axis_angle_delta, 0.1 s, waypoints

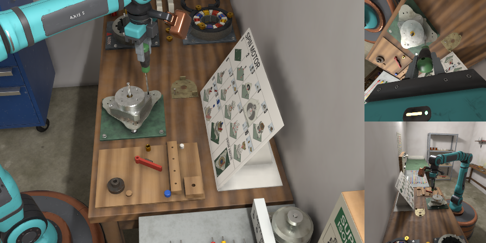R 578 109 1044, 0 0 -100, 79 61 0, 31. Camera 233 -841 1801, 30 62 -73, 89 -46 -1

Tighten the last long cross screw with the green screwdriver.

position: -0.1 0.1 -0.2; rotation: -0.01 0.02 -1.00 22.8; gripper: 2.2
